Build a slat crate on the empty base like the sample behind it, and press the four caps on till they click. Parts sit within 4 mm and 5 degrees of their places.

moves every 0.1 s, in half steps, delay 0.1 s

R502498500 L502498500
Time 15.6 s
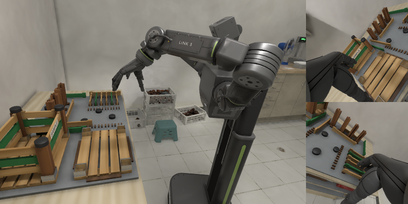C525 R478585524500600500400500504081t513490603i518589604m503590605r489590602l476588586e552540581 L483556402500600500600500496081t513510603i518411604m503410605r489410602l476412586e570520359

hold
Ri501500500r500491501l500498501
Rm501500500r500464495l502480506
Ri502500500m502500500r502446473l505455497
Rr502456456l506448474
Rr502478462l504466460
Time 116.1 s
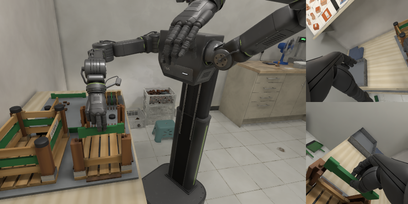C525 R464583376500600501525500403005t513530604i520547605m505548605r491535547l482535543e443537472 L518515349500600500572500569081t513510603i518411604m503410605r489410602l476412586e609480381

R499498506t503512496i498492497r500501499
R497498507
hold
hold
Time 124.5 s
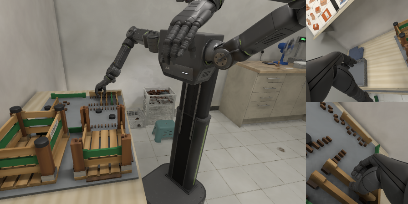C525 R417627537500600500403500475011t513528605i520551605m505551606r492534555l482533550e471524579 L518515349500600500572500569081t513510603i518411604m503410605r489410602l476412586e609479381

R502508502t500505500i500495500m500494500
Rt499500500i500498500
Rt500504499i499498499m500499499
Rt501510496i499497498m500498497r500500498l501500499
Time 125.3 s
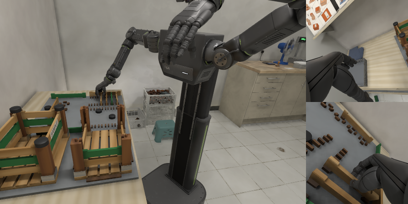C525 R417627537500600500403500475005t513531604i521548606m506548605r492534553l482533548e470525579 L518515349500600500572500569081t513510603i518411604m503410605r489410602l476412586e609479381

R517414452500486500500r500500498
R526414419500476500500r500500498l500500498
R531426394500470500500
R535436383500468500500r500500498l500500498 L502500500
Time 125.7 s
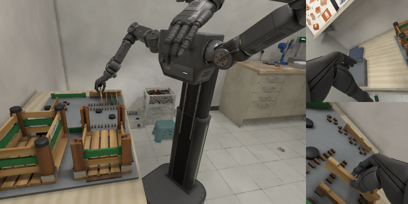C525 R419614529500600500406500467005t513531604i520548606m505548605r492534551l483533546e473518580 L518515349500600500572500569081t513510603i518411604m503410605r489410602l476412586e609479381

R536444376500466500500e475500487
R538446376500466500500
R540446376498464500500r500501498l500501499
R540444378498464500500
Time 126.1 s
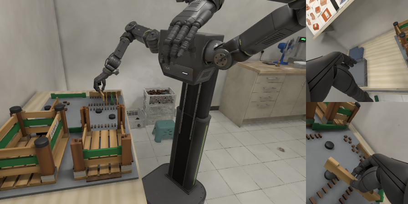C525 R425604508500600501414500450005t513531604i520548606m505548605r492533549l482533545e469517577 L518515349500600500572500569081t513510603i518411604m503410605r489410602l476412586e608480381

R539444378498464498500
R539444378500464498500
R538446376500466500500
R538446376498466500500
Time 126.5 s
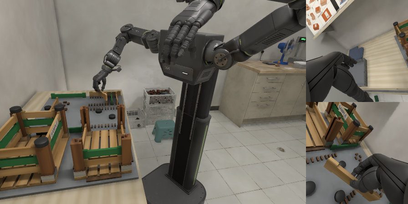C525 R431595487500600501426501433005t513531604i520548606m505548605r492534548l482534544e461520572 L518515349500600500572500569081t513510603i518411604m503410605r489410602l476412586e609480381

R538446376498466500500
R539444378498464500500
R539444378500464500500
R539444378500466500500e431544393
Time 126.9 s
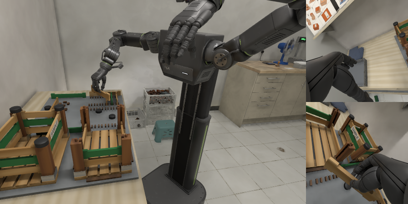C525 R437586466500600501441500419005t513531604i520548606m505548605r492534548l482534544e449529561 L518515349500600500572500569081t513510603i518411604m503410605r489410602l476412586e609480381

R538444376498466500500e436532384
R538446376498464500500
R540450374498464500500
R540458374498464500500
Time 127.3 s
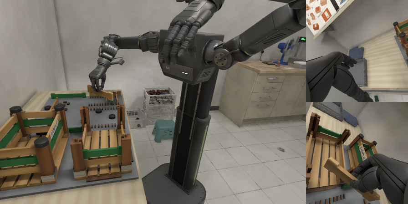C525 R443577445500600501459500409005t513531604i520548606m505548605r492534548l482534544e438535543 L518515349500600500572500569081t513510603i518411604m503410605r489410602l476412586e609479381

R541466371498464500500
R541474371500464500500
R541484369500462498500
R540494367498462500500e501504365
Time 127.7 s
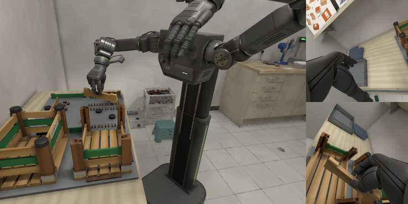C525 R450572423500600501479501402005t513531604i520548606m505548605r492534548l482534544e432538520 L518515349500600500572500569081t513510603i518411604m503410605r489410602l476412586e609479381

R540504367498462500500
R541512369496464501500
R539520370498464500500
R539524370498464500500
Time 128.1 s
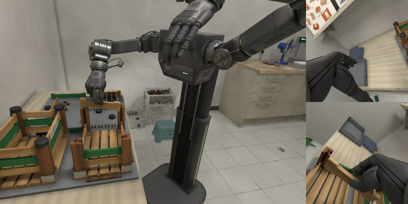C525 R456572400500600501501501400005t513531604i520548606m505548605r492534548l482534544e433539497 L518515349500600500572500569081t513510603i518411604m503410605r489410602l476412586e609479381

R537526370498464500500
R533536391496470501500t501511496i499493497m500495498r500501499l500501499
R522552426496480501500
R511554463496490501500
